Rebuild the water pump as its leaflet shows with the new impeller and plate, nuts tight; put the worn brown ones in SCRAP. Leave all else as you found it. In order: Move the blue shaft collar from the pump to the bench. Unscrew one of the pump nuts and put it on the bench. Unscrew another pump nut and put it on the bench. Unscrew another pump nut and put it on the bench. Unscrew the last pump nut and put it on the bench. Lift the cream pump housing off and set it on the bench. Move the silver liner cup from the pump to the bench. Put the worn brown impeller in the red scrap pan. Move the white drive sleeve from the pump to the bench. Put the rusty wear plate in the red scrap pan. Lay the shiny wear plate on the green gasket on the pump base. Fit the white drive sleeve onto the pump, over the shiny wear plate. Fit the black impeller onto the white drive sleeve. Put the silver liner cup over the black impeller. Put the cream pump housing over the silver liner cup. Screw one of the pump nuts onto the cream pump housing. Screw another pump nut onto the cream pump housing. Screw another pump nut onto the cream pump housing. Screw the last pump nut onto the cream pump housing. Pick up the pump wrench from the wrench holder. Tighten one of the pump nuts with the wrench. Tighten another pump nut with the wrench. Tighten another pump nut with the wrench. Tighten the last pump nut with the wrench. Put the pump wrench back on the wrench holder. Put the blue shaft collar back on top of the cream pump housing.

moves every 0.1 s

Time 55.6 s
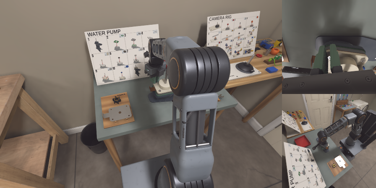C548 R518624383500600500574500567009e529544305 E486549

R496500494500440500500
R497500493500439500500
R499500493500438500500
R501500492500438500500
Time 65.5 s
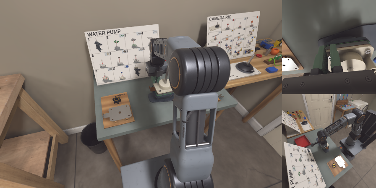C548 R520624384500600500596500527009e530544306 E486549

hold
R499499500500492500500
R498498499500478500500
R497498499500475500500
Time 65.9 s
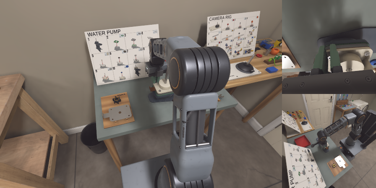C548 R520624384500600500591500541009e529544305 E486549

R498499499500486500500
R500500500
hold
hold
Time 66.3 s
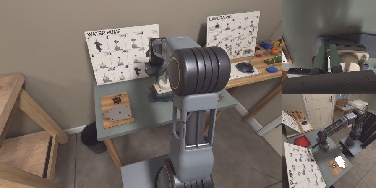C548 R519623383500600500586500552009e529544305 E486549

R500497500
R499494500
R493491502500499500500
R485492504500497500500
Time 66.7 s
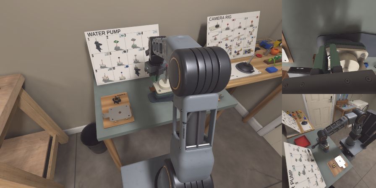C548 R518621384500600500585500552009e529544305 E486549

R477504504500493500500
R472519503500489500500
R467534503500486500500
R465543502500485500500
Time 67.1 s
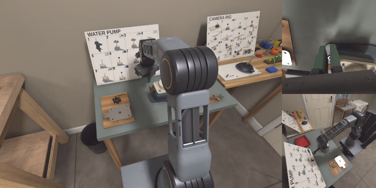C548 R507628385500600500577500564009e525547309 E486549

R474543501500489501500
R486537500500494501500
R496528500
R499519500500499500500
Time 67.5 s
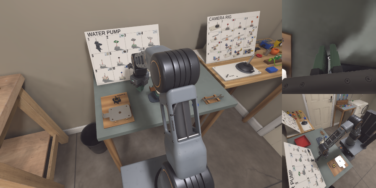C548 R499643385500600499570500572009e520552316 E486549

R500509500
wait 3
R500500500500500500511
hold
hold
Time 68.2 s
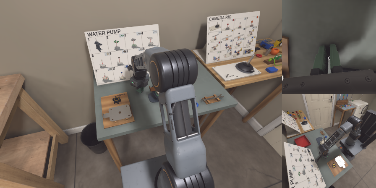C548 R499645386500600500569500572009e520553316 E486549

hold
hold
hold
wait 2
R501494500
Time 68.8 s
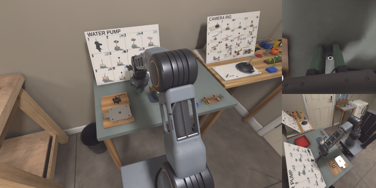C548 R499645386500600500569500572020e520553316 E486549

R501487500500499500500
R502475498500494500500
R503465496500486500500
R506460493500474500500
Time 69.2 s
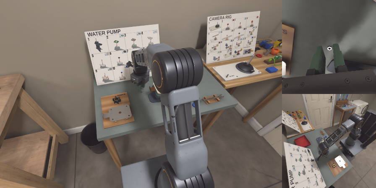C548 R500636385500600500562500578020e521549312 E486549

R509461490500464500500
R513467486500459500500
R516473482500458500500
R520481477500458500500
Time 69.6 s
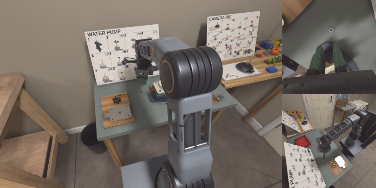C548 R505622379500600500511500599020e525543302 E486549

R523486474500458500500
R526490471500458500500
R527493471499459499500
R524495474499463499500
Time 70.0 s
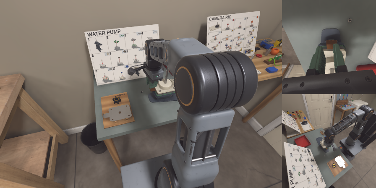C548 R516617367500600500452499588020e530538290 E486549

R519495479500470499500
R511497487500482500500
R504499495
hold
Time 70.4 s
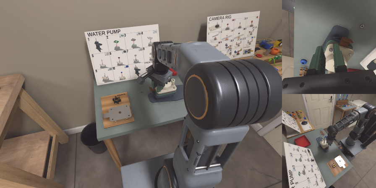C548 R521616361500600500429500571020e532537283 E486549

hold
R501506502
R503513504
R503517505
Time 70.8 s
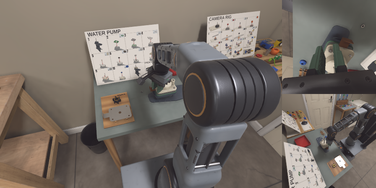C548 R521618362500600500429500571020e532537285 E486549

R503516504
R502515502
R501513501
R500508500
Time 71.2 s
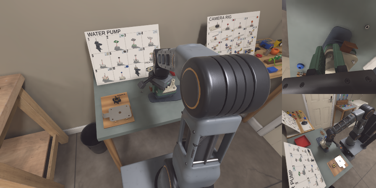C548 R522625363500600500429500571020e531538288 E486549

hold
hold
R499500500
R499499500500500500480
hold
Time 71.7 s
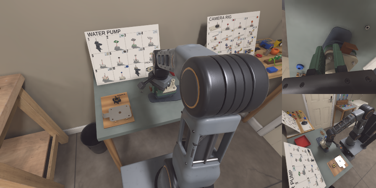C548 R522625363500600500429500571020e531538288 E486549

hold
hold
hold
hold
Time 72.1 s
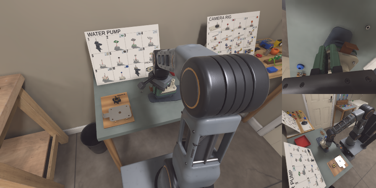C548 R522625363500600500430500571009e531538288 E486549

hold
hold
R502499499500475500500
R505499498500450500500
R506499498500439500500
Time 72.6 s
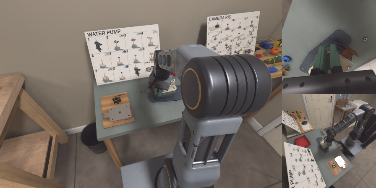C548 R523625362500600500406500533009e532538288 E486549

R507499500500440500500
R506499501500448500500
R504499502501460500510
R502500502501477500506
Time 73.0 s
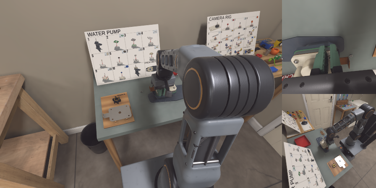C548 R526625362500600500405500468009e532538287 E486549

hold
R499499501500498500500
R499500500500503500500
R497500499500524500500
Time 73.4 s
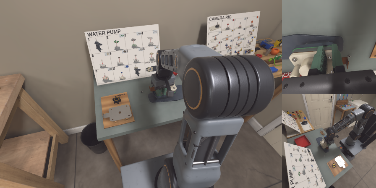C548 R526625362500600500405500470015e532538287 E486549

R494500500500547500500
R493500501500559500500
R493500502500562500500
R493500503500562500500
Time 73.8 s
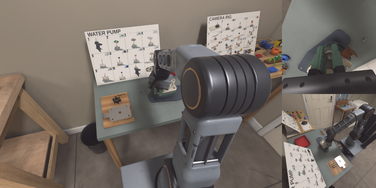C548 R523625363500600500414500551015e532538288 E486549

R494500504500562500500
R496500506500561500500
R497500507500560500500
R498500506500554500500
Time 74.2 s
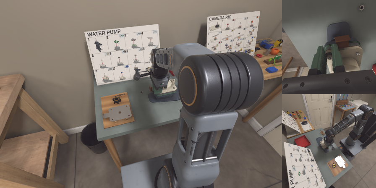C548 R521625365500600499483501599015e531538290 E486549

R499500505501545500485
R500500503501527500500
hold
hold
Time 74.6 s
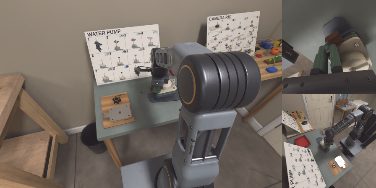C548 R521625366500600500516500599009e531539291 E486549

hold
hold
R501500500500496500500
R501500497500476500500
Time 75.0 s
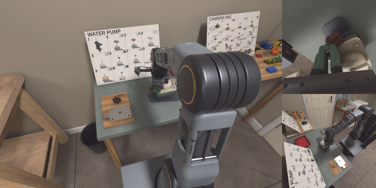C548 R521625366500600500510500599009e531539291 E486549

R501499494500453500500
R503499493500441500500
R504499494500438500500
R505499495500438500500
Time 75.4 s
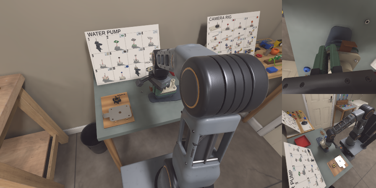C548 R522625363500600500433500574009e531538289 E486549

R506499497500438500500
R507499499500438500500
R507499500501440500500
R506500502501446500500
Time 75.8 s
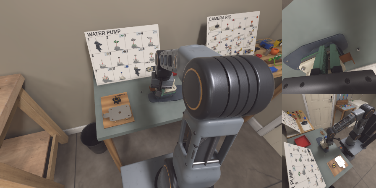C548 R525625362500600499400499497009e532538287 E486549

R505500503501455500500
R502500503501472500500
hold
hold
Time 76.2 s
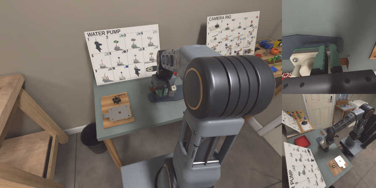C548 R526625362500600500407500465009e532537287 E486549

hold
R499500502500500500510
R498500502500500500507
hold
hold
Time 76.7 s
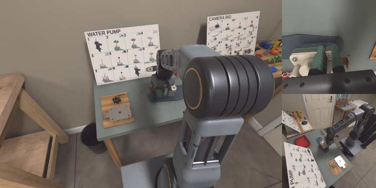C548 R526625362500600500407500464016e532538287 E486549

R499500501
hold
R499499500501513500500
R496500499500537500500
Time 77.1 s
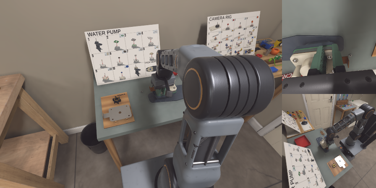C548 R525625362500600500403500477016e532538287 E486549

R494500499500555500500
R493500501500561500500
R494500502500561500500
R494500504500561500500
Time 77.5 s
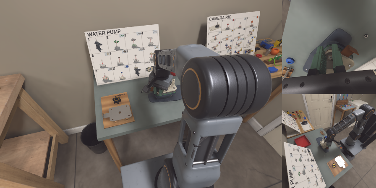C548 R523625363500600500420500560016e532538288 E486549

R495500505500562500500
R496500506500562500500
R498500507500557501500
R499500507500550501500
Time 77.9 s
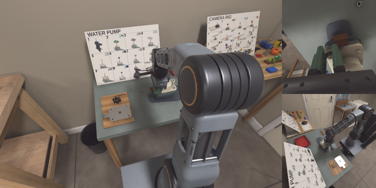C548 R521625365500600500492500600016e531538290 E486549

R500500504500536500484
R500500502500518500500
hold
hold
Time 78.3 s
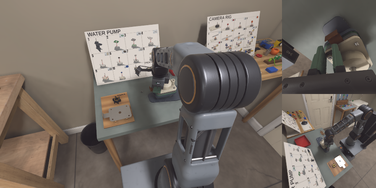C548 R521625366500600500516500599011e531539291 E486549

hold
hold
hold
hold
R500500498500487500500
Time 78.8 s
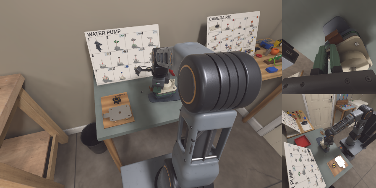C548 R521625366500600500514500599009e531539291 E486549

R500500495500463500500
R501500493500445500500
R503500493500439500500
R504500494500439500500
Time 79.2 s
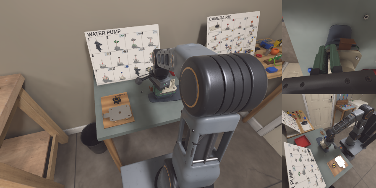C548 R522625364500600500441500581009e531538289 E486549

R506500495500439500500
R507500496500439500500
R507500497500439499500
R507500499500443499500
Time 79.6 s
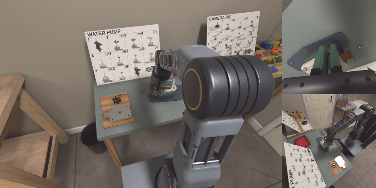C548 R525625362500600500400500506009e532538287 E486549

R506500500500449500500
R505500501500464500510
R502500500500483500506
R501500500
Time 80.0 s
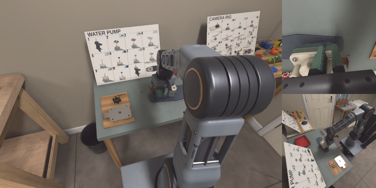C548 R526625362500600500407500465018e532538287 E486549

hold
R498499500500513500500
R495500499500537500500
R493500500500555500500
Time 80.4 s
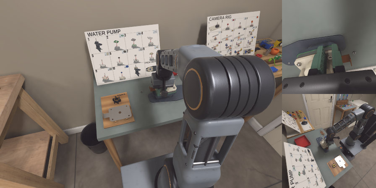C548 R525625362500600500400500498015e532537287 E486549

R493500501500560500500
R493500503500561500500
R494500504500562500500
R495500505500562500500
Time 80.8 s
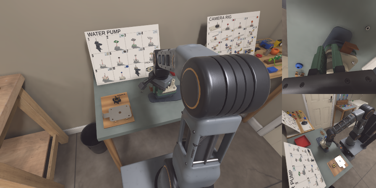C548 R522625363500600500435500576015e532538288 E486549

R496500506500561500500
R497500507500557500500
R499500507500551500500
R500500504500536500485
